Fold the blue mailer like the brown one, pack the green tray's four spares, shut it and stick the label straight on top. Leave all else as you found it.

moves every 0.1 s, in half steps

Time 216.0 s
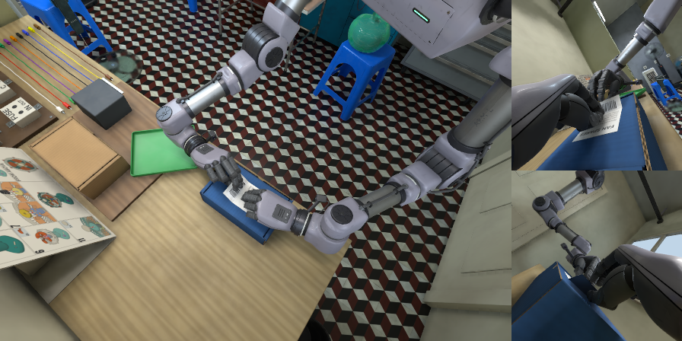C564 R491654309549550429549417475016t515530624i522561626m505561625r489540565l473538559e509610388 L502658302438569539567571481000t515454623i521447626m505450624r489460563l473462556e617627314

R483500513
R475500520
R470498524
R468498526 L500514502m500506498
R466496528
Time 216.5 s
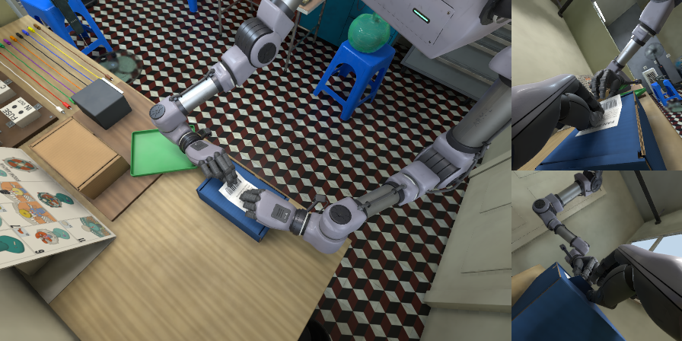C564 R488654312550550429549416475016t516530625i522561626m505561625r489540566l473538559e504607388 L501658303438568539567572481000t515453622i521446627m505446627r489460563l473462556e616627314

R460490533t498495500
R451482542
R439470550t497499500
R443464548t500504500
R468476530t501506500
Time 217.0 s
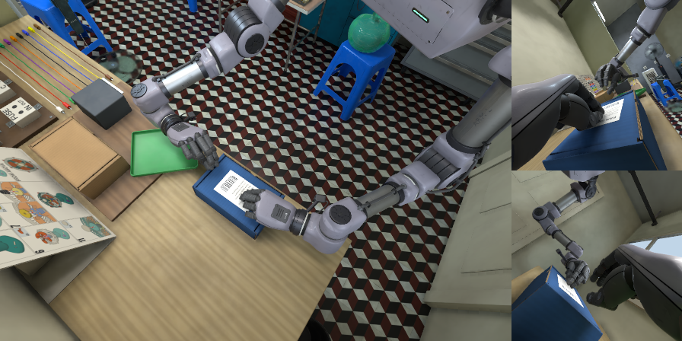C564 R474647323549550429549417475019t514528625i522561626m505561625r489540566l473538559e497604394 L501658303438568539567572481000t515453622i521446627m505446627r489460563l473462556e616627314

R491492513t501506499
Lt501500500
hold
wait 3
R504502502
hold
